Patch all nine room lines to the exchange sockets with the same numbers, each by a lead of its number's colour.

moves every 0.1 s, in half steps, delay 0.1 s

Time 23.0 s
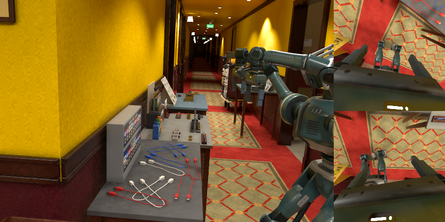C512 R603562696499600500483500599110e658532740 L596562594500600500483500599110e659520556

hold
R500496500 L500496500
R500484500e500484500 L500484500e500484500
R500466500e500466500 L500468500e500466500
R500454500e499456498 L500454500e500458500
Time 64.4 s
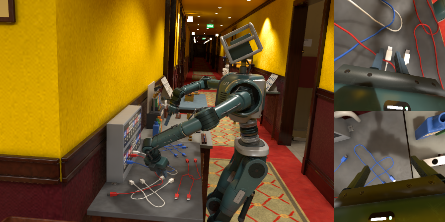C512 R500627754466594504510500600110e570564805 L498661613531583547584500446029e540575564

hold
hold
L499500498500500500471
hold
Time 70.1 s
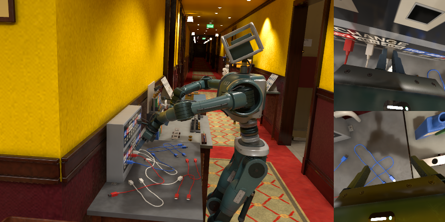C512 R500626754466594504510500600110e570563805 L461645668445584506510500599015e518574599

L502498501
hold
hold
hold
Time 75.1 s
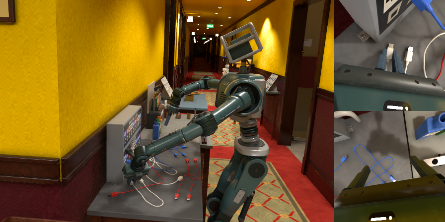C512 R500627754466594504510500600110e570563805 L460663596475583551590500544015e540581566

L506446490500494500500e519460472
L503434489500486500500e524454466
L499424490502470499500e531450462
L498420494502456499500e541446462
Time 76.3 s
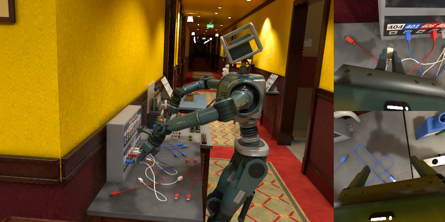C512 R500627754466594504510500600110e570564805 L469637599447582520535500594015e557562551

L482532526501466504500
L466534518501478502500
L463526508
L476514503
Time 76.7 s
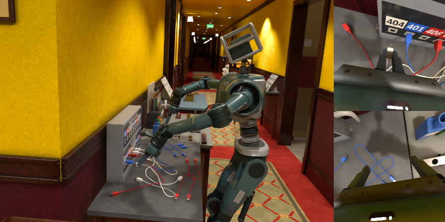C512 R500627754466594504510500600110e570564805 L467644604442581507511500599015e551569555

L490504501
hold
L500500500
hold
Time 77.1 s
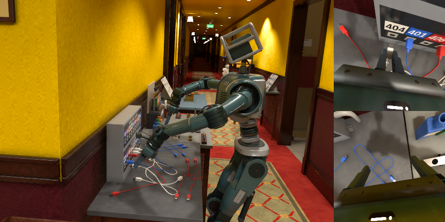C512 R500627754466594504510500600110e570564805 L464646605442581506511500599015e548570557

hold
L498500501500498500500
L490498501
L480496501
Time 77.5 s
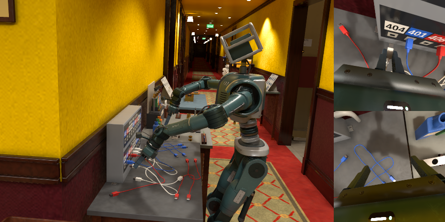C512 R500627754466594504510500600110e570564805 L464646605442581506510500599015e548570557

L478498502
L482500501
L484502500
L484502500
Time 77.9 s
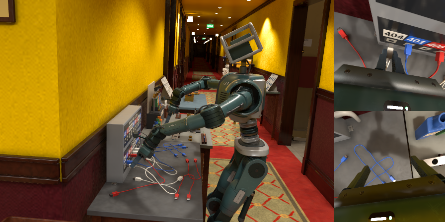C512 R500627754466594504510500600110e570564805 L459645605442581506510500600015e545571559

L482502501
L480500503
L472500504
L468500503
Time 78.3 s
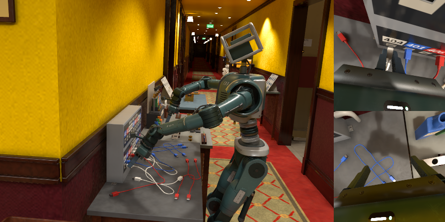C512 R500627754466594504510500600110e570564805 L456646605442581506510500600015e543571560

L469500502
hold
L478500502
hold
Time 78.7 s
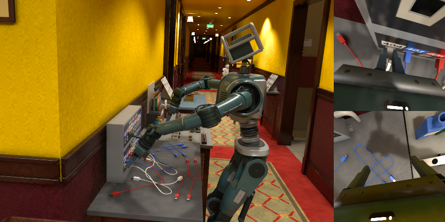C512 R500626754466594504510500600110e570564805 L455646606444582506510500600015e542571562

hold
hold
hold
hold
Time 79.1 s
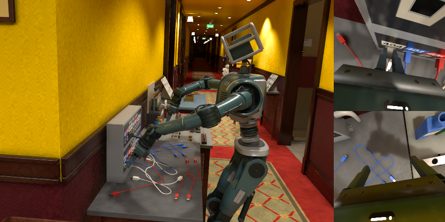C512 R500626754466594504510500600110e570564805 L455646606444582506510500600015e542571562

hold
L490500501
L500500500
L502500501
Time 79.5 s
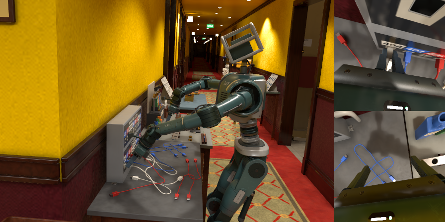C512 R500627754466594504510500600110e570564805 L455646606443582506510500600015e542571561

hold
hold
L502498501500500500514
hold
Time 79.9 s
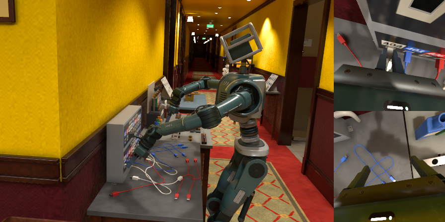C512 R500627754466594504510500600110e570564805 L455646606442581506510500600015e542572561

hold
hold
L508488498
L522460498e521476480
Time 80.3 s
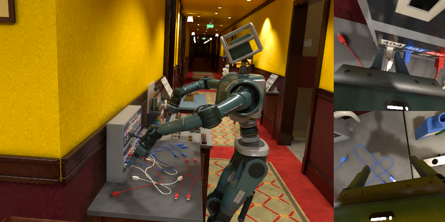C512 R500627754466594504510500600110e570564805 L455645606442581506510500600029e543571561

L542440493500496500500e535468470
L560436483500486500500
L567452473501472498500
L568484462501456498500
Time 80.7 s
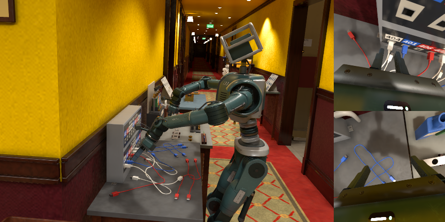C512 R500627754466594504510500600110e570564805 L464634604442581503505500600029e550566555

L567508457500446500500
L564520455500444500500
L562524454500444500500
L560526454499444498500
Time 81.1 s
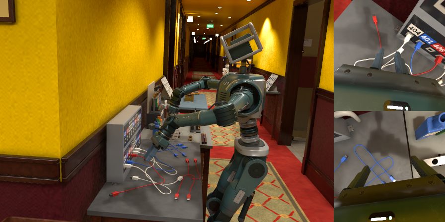C512 R500627754466594504510500600110e570564805 L479634595445582482468499595029e557566551

L561528456499444498500
L563528458500442500500e502506499
L565526457500442500500e502502499
L563526458500444500500
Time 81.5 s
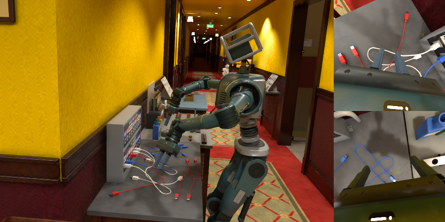C512 R500627754466594504510500600110e570564805 L494640583460582458427500568029e559568550

L565528457500444500500
L565528459500444500500
L559524465500448500500
L548520472501458498500
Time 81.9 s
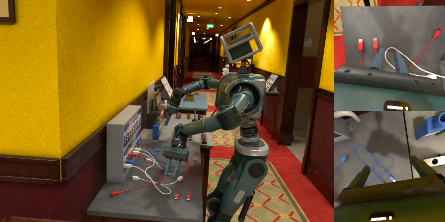C512 R500627754466594504510500600110e570563805 L507645575478582447407499537029e560570550

L532512481502472499500
L514504492500488500500
hold
hold
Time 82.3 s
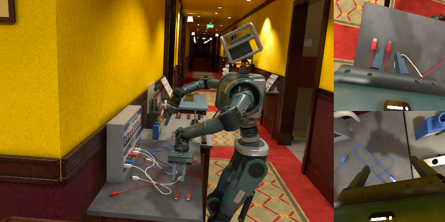C512 R500627754466594504510500600110e570563805 L514648571491582444401500515029e562570549

hold
L498518492
L498534484502502499500
L499542482
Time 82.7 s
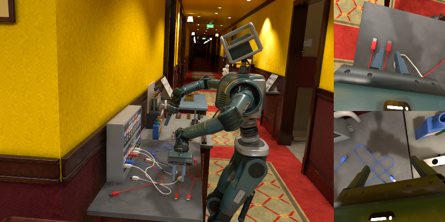C512 R500627754466594504510500600110e570563805 L514650570491582444401500515029e562570549

L497542480
L496538485
L499532488502500499500
L500524492
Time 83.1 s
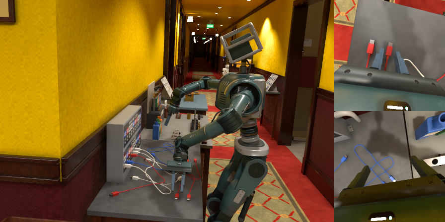C512 R500627754466594504510500600110e570563805 L513659566491583444401500516029e561573550

L500516492
L499508496
hold
hold
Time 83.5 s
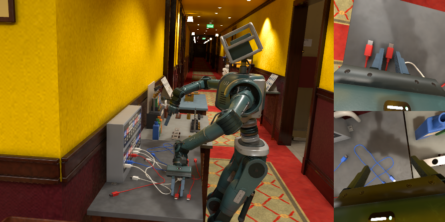C512 R500627754466594504510500600110e570563805 L513663565491583445401500516029e561574550

L500500500500500500471
hold
hold
hold
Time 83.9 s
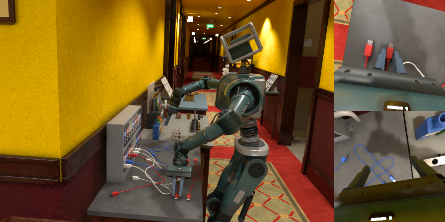C512 R500627754466594504510500600110e570563805 L513663565491583445401500516015e561574550

hold
hold
L503490520e490494503
L506476538500502500500
L504442538500506500500
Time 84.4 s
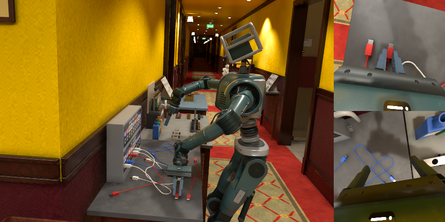C512 R500627754466594504510500600110e570564805 L514662566491583445401500516015e560573550

L499414535500512500500
L483420542500530500500
L461442554498552501500
L447462571498560501500
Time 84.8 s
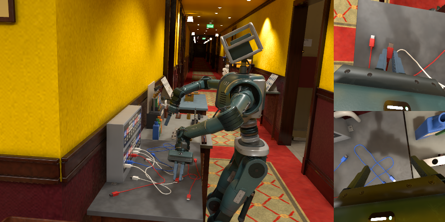C512 R500627754466594504510500600110e570564805 L513647575484583447404500529015e562570549

L438474584500562500500
L434480591500564500500e456502522
L437482594498562501500e454500523
L437482594501562502500e457500526
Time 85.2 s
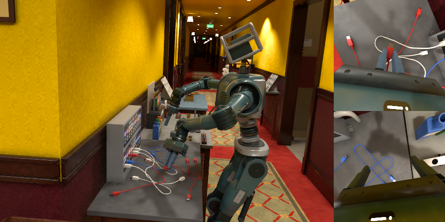C512 R500627754466594504510500600110e570564805 L500640593461583459428500570015e555570552

L437484596501562502500e462496521
L441486593501562502500e463496525
L444490590500562500500
L450504580500562500500
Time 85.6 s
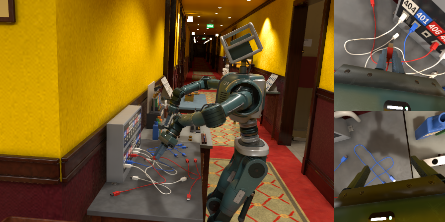C512 R500627754466594504510500600110e570564805 L486636614446582482468500595015e545569558

L454522565501558502500
L447536540502538501500
L440544517502518499500
L447536504e474506526
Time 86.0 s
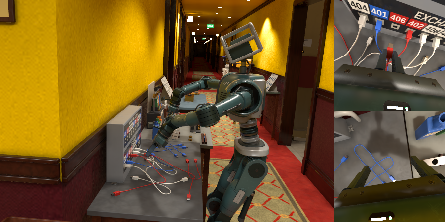C512 R500627754466594504510500600110e570564805 L473641629442582506509500600015e538572565

L461524500e481504520
L479510500
hold
L500500500
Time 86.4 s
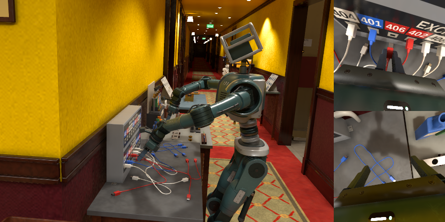C512 R500627754466594504510500600110e570564805 L466646630443582506510499599015e536573567

hold
L498500501
L490498501
L480496501
L480498501
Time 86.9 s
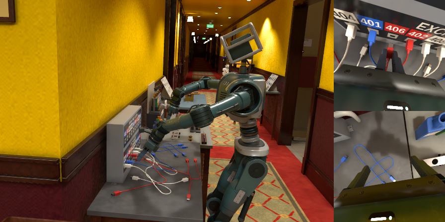C512 R500627754466594504510500600110e570564805 L464646630443582506510499599015e535573568

L484500502
L484502500
L484504500
L482502501
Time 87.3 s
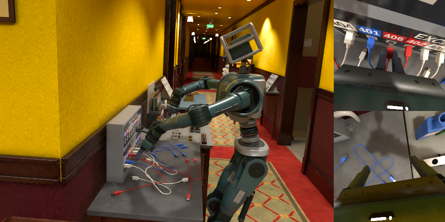C512 R500627754466594504510500600110e570564805 L461646630443582506510499599015e534573570

L480500501
L471500502
L467500501499500502500
L473500501
